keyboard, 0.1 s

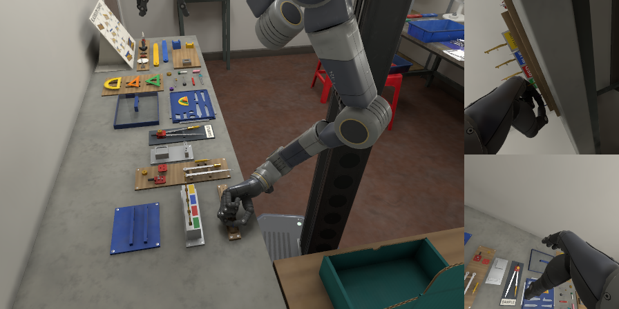R -181 231 907, 0 100 0, -100 0 7, 96, tips 15 -12 123, 21 106 124, 4 106 125, -13 107 122, -28 104 102. L 1 671 541, -14 32 -93, 99 -1 -15, 0, tips 17 -39 106, 19 -51 108, 6 -44 68, -10 -40 61, -21 -40 55. Base. Camera 700, 0 62 78, 100 0 0

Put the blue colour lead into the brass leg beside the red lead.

L> r3
